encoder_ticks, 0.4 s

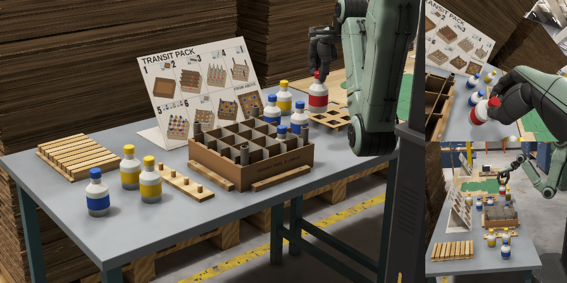R joints 29 3 139 5 -97 -5, 495 -182 246, 13 -5 -99, 92 -35 14, 20, tips 20 35 149, 31 75 150, 8 74 150, -13 52 68. Torso joints 702. Base. Camera -815 994 780, 78 -48 -39, -53 -85 -2
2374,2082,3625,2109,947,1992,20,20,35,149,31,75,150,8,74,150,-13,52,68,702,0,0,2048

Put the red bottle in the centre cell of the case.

2157,2093,3627,1949,931,2132,6,22,54,144,29,67,148,8,65,147,-13,52,68,702,0,0,2048
